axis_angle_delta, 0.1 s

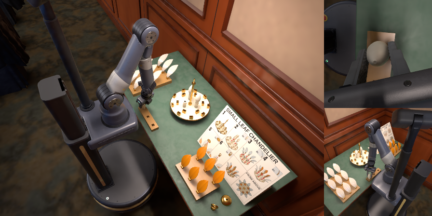R 266 78 40, -10 27 -96, 94 34 -1, 34. Base. Camera -55 -752 1096, 31 55 -78, 88 -48 1

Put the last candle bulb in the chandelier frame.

position: 0.1 0.0 0.3; rotation: -0.03 -0.99 0.15 0.1; gripper: 2.0
